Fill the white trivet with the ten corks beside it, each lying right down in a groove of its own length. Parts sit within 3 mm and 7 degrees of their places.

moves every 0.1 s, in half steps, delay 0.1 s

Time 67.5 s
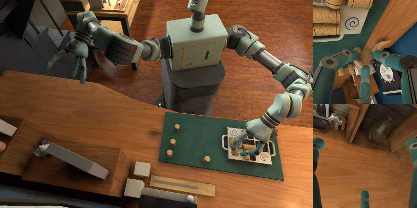C560 R397646373459549423412502548142t500418647i571541647m429541647e464606366 L577685301449575458555491417027t500526647i518492648m484491648e651668373

L599526503453542435500
L577528503457540434500
L549528503467534443500
L527524503476526456500
L513514502487516473500
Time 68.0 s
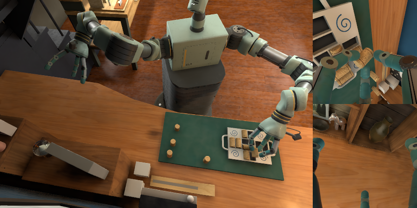C560 R397645373459549423412502548142t500418647i571541647m429541647e464606366 L596690301468577445518448416027t500526647i518492648m484491648e661665382

hold
hold
hold
hold
hold
hold
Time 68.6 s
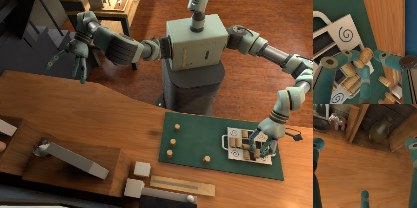C560 R397645373459549423412502548142t500418647i571541647m429541647e464606366 L598692300473578443506442418027t500526647i518492648m484491648e662664382

L498510501501498497500
L496522497
L495530498503498496500
L496530497
L499522498
L499516498
